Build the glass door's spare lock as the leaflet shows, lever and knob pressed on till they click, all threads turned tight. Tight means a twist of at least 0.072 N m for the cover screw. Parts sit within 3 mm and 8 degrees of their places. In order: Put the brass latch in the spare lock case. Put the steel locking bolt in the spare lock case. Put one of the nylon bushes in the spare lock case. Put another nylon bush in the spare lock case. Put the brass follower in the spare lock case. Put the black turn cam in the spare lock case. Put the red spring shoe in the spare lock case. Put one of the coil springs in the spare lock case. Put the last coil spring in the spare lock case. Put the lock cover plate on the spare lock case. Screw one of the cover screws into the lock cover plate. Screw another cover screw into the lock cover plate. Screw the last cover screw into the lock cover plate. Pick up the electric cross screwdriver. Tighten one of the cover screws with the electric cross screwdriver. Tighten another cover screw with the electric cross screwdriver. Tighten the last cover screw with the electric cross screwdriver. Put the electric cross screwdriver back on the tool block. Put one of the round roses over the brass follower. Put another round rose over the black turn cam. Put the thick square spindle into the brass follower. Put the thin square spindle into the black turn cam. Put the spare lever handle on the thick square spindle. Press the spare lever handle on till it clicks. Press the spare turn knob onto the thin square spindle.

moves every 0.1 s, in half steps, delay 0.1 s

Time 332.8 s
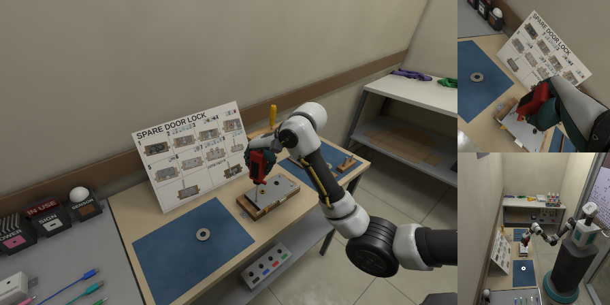C538 R523614372497600500424498565035t512522624i523571625m507572625r490543556l478542550e579619310

R500514497
hold
hold
hold
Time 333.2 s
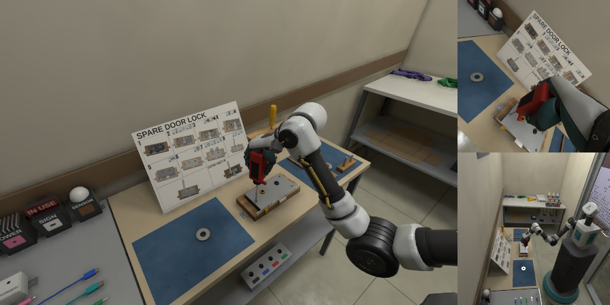C538 R523615372497600500424498565035t512522624i523571625m507572625r490543556l478542550e579619310

hold
hold
hold
R500514497
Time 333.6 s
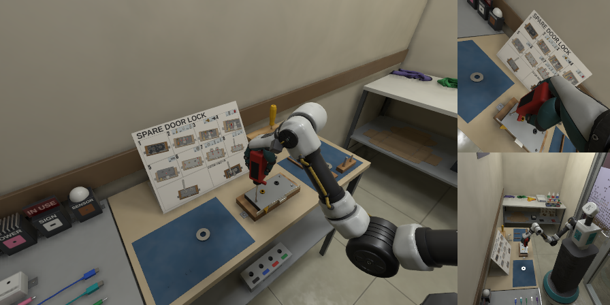C538 R523615372497600500424498565035t512522624i523571625m507572625r490543556l478542550e579619310

hold
hold
hold
hold
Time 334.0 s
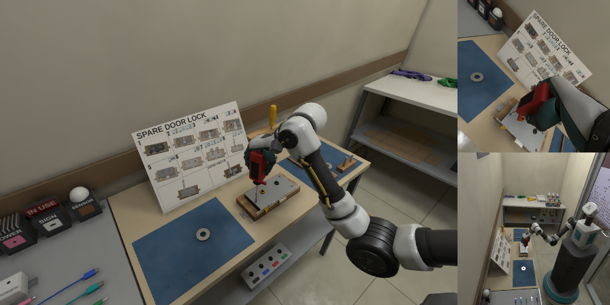C538 R523615372497600500424498565035t512522624i523571625m507572625r490543556l478542550e579619310

hold
R500514497
hold
hold
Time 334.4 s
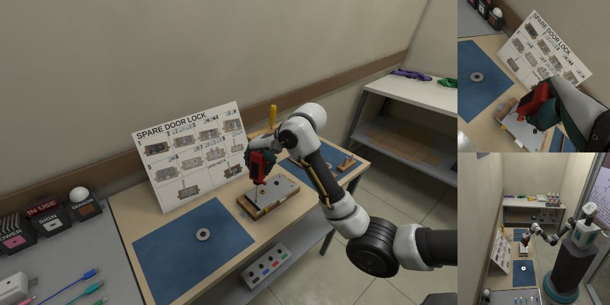C538 R523615372497600500424498565035t512522624i523571625m507572625r490543556l478542550e579619310

hold
hold
hold
R500514497t507544481m499476490
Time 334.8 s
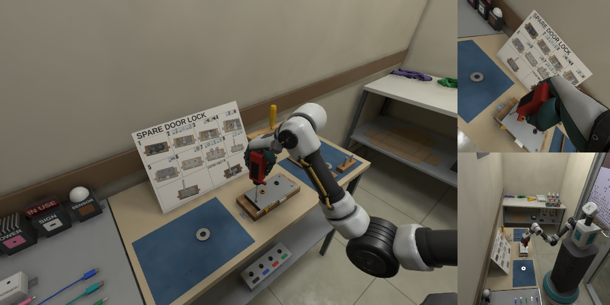C538 R523615372497600500424498565035t512522624i523571625m507572625r490543556l478542550e580619310

hold
hold
hold
hold
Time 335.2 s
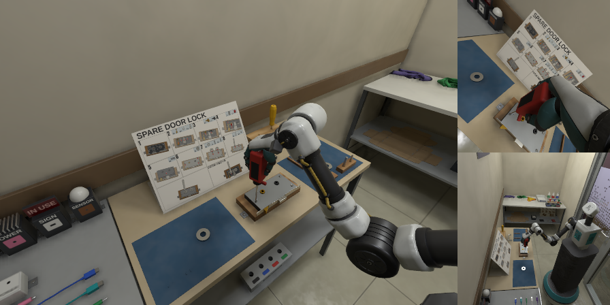C538 R523615372497600500424498565035t513522624i523571625m507572625r490543556l478542550e580619310

hold
R500514497
hold
hold
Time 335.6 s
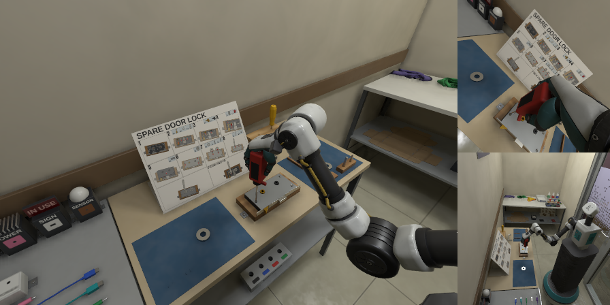C538 R523615372497600500424498564035t513522624i523571625m507572625r490543556l478542550e580619310

hold
R500514497
hold
hold
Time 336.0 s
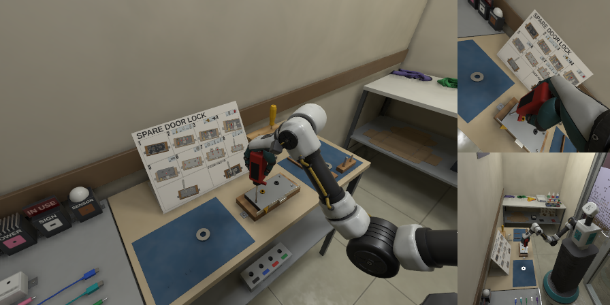C538 R523615372497600499423498564035t511522623i523571625m508573625r490543556l478542550e580619310

hold
hold
Rt512543481
hold
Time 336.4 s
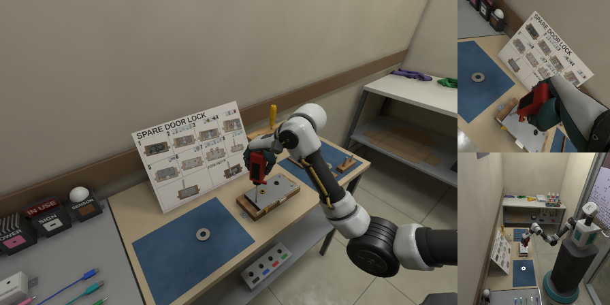C538 R522615372496600499423498563035t508522623i524570625m509574626r490544556l478542550e580619311

hold
Rt514544481
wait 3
Rt515544480m497474489
hold
hold
R503510498500490497500
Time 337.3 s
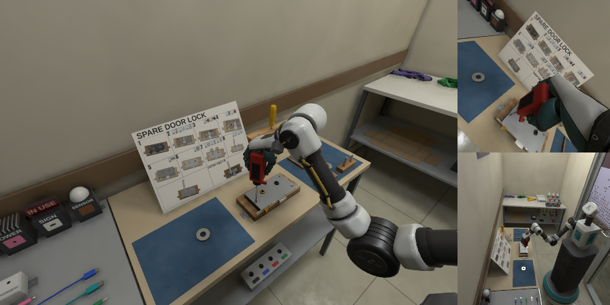C538 R522615372496600499422497563035t509522623i524570625m509573625r490544556l478542550e580619311

R502506499500476497500t516544480
R502502499500482497500
R500496497
R499490496
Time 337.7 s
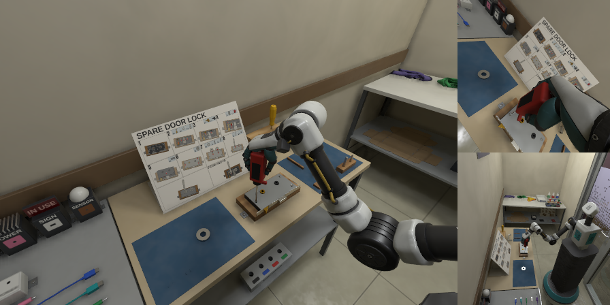C538 R523615372497600499416498553035t514522624i524571626m508573625r490543556l478542550e582619313

R499484496500500500500
R500478497
R500474497
R500472497t506544480i497475491
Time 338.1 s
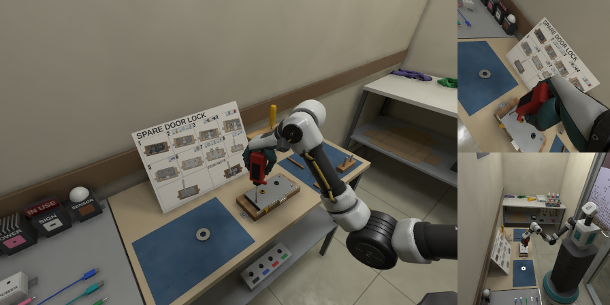C538 R523615372498600498415499553035t514521624i524571626m508573625r490543556l478542550e582618314

hold
R500472497
hold
hold
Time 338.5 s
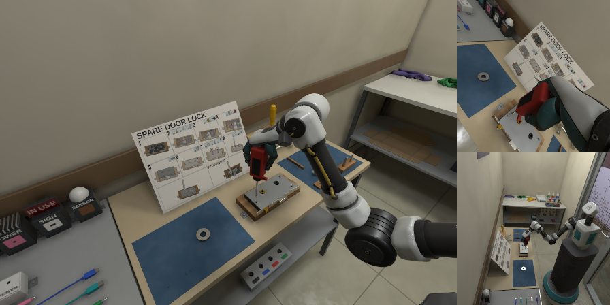C538 R523610372497600500415498553035t514521624i524571626m508572625r490543556l478542550e580616315

R500504497
hold
hold
hold
R501502494
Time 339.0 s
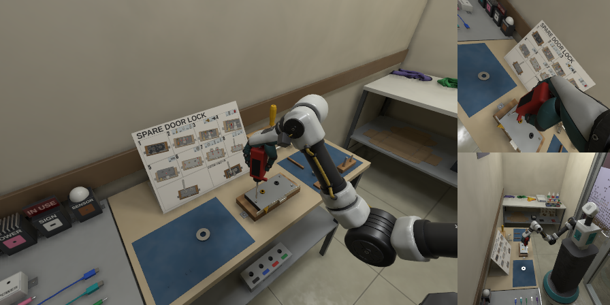C538 R523611372497600499416498553035t514521624i524571626m508572625r490543556l478542550e580617315

hold
hold
hold
R535492527500508500500
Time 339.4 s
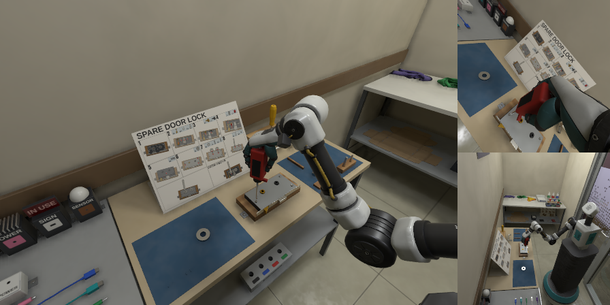C538 R523612372498600499415498553035t514521624i524571626m508572625r490543556l478542550e581617314

R570486555500516500500
R592484571500520500500
R592484569500520500500
R590484568500518500500
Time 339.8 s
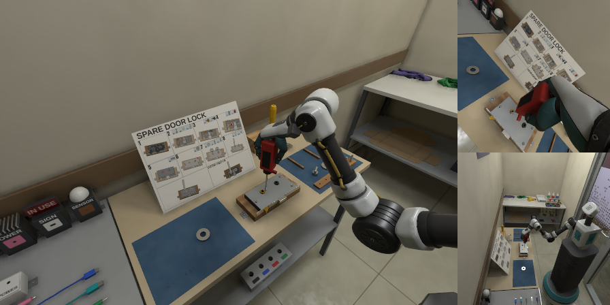C538 R534610381497600499420499561035t514521624i524571626m508572625r490543556l478542550e591617324

R590484568500518500500
R591484570500520500500
R588484567500520500500
R588484567503520500500
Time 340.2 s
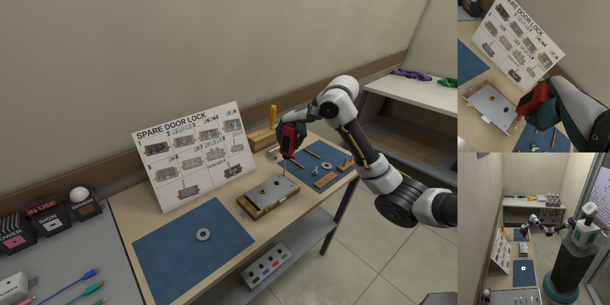C538 R552607396497600499429499571035t514521624i524571626m508572625r490543556l478542550e611612336

R588484569503518500500
R588482569502518499500
R588484567500520500500
R590484568500520500500
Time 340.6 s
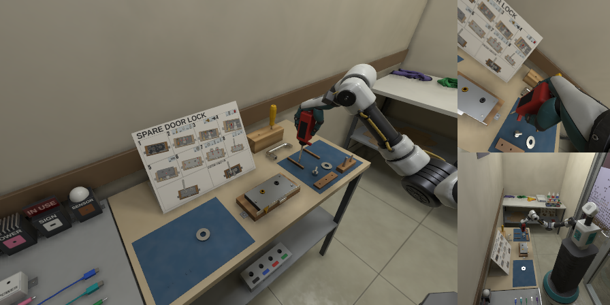C538 R570604411497600500439498579035t514521624i524571626m508572625r490543556l478542550e629604344

R591484570500520500500
R588482569502518499500
R587482568502518499500
R587484568503520500500
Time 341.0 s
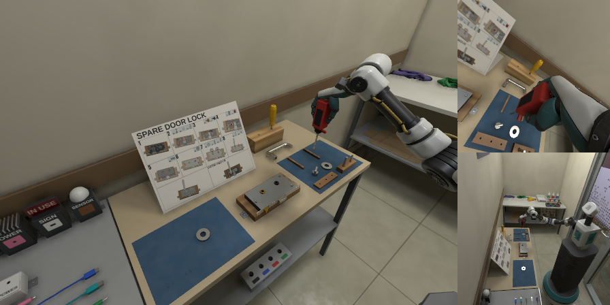C538 R588601426497600500451499587035t514521624i524571626m508572625r490543556l478542550e640594348

R586484566501520502500
R571488552500516500500
R549490536502510499500
R531494522502506499500
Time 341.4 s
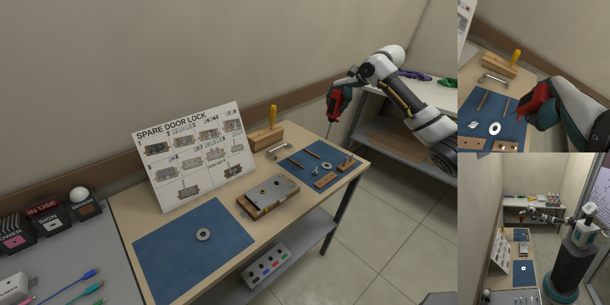C538 R605598440497600500462499593035t514521624i524571626m508572625r490543556l478542550e641587351

R521494515502504499500
hold
R502498499
hold
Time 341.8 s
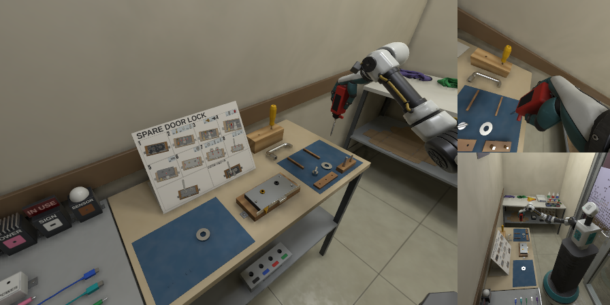C538 R609597444497600501465498594035t514521624i524571626m508572625r490543556l478542550e639585352

hold
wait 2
R500496497
R499494498
hold
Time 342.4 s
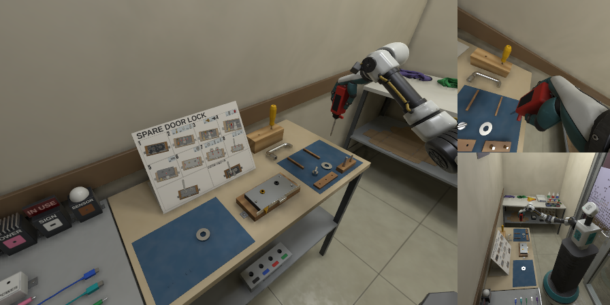C538 R609598444497600501465498594035t514521624i524571626m508572625r490543556l478542550e639585352

hold
hold
B503499503
B510496512
